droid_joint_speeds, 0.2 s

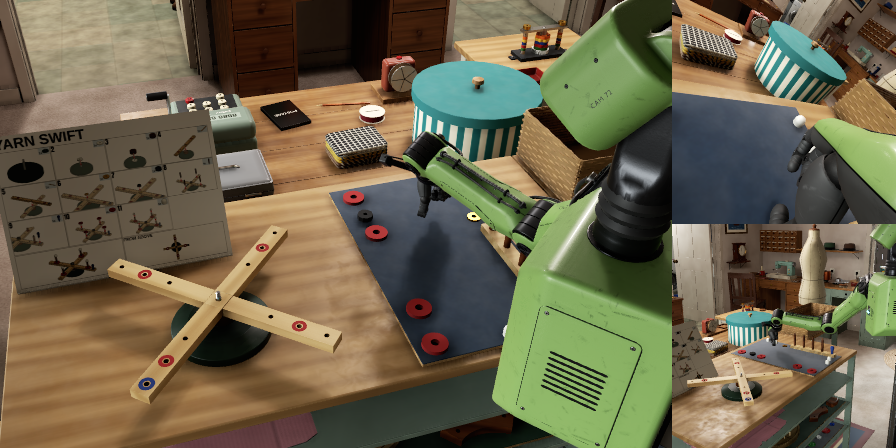R joints 25 38 69 -86 68, 511 -559 44, -1 1 -100, 13 -99 -1, 24, tips 17 20 106, 17 74 107, 6 44 74, -10 40 66. Torso joints 768. Base. Camera -18 596 947, 44 -66 -60, -83 -56 1

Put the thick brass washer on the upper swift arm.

[-0.01, 0.01, 0.01, 0.00, 0.01, 0.75, 0.000, 0.000, 0.000, 0.000, 0.000, 0.000, 0.000, 0.000, 0.000, 0.000, 0.000, 0.000, 0.000, 0.000, 0.000, -0.12]
